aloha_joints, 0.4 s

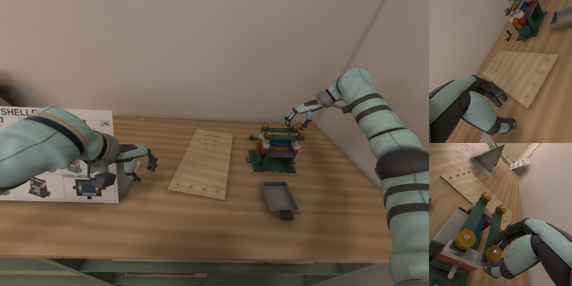R joints 67 72 -22 52 140 -117 -22, 569 -470 176, 1 1 -100, 53 85 1, 33, tips 13 17 104, 20 62 105, 5 62 105. L joints 74 56 -40 124 101 -99 69, 461 84 161, 0 0 -100, -76 65 0, 30, tips 12 -18 105, 20 -61 105, 5 -61 105. Torso joints 204. Base. Camera 175 -24 476, 75 -22 -63, -24 -97 4
[1.298, 0.979, -0.695, 2.171, 1.769, -1.735, 1.206, 0.37, 0.012, -0.018, 0.105, 0.020, -0.061, 0.105, 0.005, -0.061, 0.105, 1.176, 1.251, -0.380, 0.905, 2.448, -2.045, -0.382, 0.41, 0.013, 0.017, 0.104, 0.020, 0.062, 0.105, 0.005, 0.062, 0.105, 0.204, 0.000, 0.000, 0.000]

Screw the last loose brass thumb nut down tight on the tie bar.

[1.297, 0.979, -0.695, 2.171, 1.769, -1.735, 1.205, 0.37, 0.012, -0.019, 0.105, 0.020, -0.061, 0.105, 0.005, -0.060, 0.105, 1.185, 1.247, -0.384, 0.894, 2.453, -2.060, -0.385, 0.44, 0.013, 0.016, 0.104, 0.020, 0.063, 0.105, 0.005, 0.064, 0.105, 0.204, 0.000, 0.000, 0.000]
